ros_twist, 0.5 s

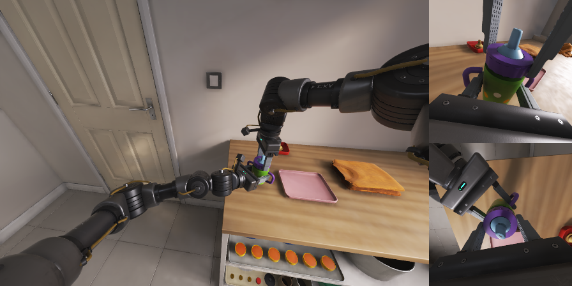R 602 -127 138, -1 0 -100, 99 15 -1, 66. L 604 -127 78, 61 -75 -26, -78 -63 0, 64. Base. Camera 139 11 523, 83 11 -55, 13 -99 0

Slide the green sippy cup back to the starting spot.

right_twist: {linear: {x: -0.001, y: 0.000, z: -0.001}, angular: {x: -0.01, y: 0.01, z: -2.01}}
right_gripper: {position: 0.050}
left_twist: {linear: {x: 0.000, y: 0.000, z: -0.001}, angular: {x: -0.01, y: 0.00, z: 0.17}}
left_gripper: {position: 0.050}
cmd_vel: {linear: {x: 0.000, y: 0.000}, angular: {z: 0.000}}
